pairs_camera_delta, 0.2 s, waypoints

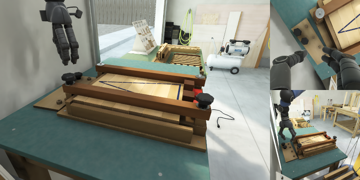R -255 -123 575, 0 89 46, 64 36 -68, 45, tips 0 -34 176, 15 33 178, -15 33 178. Base. Camera 310, 1 -89 -46

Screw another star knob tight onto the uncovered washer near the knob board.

position x=-10 y=-5 z=+31 rotation rx=+0.4 ry=-18.6 rz=-9.3 thumb thumb_x=+0 thumb_y=+0 thumb_z=+0 index index_x=+0 index_y=+0 index_z=+0 middle middle_x=+0 middle_y=+0 middle_z=+0 | base forward=+0 left=+0 turn_left=+0.0
